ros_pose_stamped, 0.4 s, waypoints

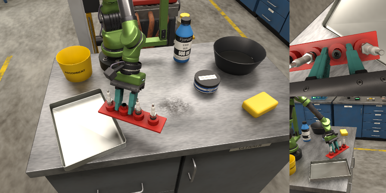R 374 8 94, 34 -21 -92, -52 -85 0, 36. Camera 839 13 609, -70 9 -71, 15 99 -2
pose: {position: {x: 0.3736, y: 0.0077, z: 0.0939}, orientation: {x: 0.942, y: -0.266, z: 0.197, w: 0.056}}
gripper: {position: 0.0356}

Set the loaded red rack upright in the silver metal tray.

pose: {position: {x: 0.3603, y: -0.0878, z: 0.0916}, orientation: {x: 0.854, y: -0.477, z: 0.182, w: 0.099}}
gripper: {position: 0.0000}
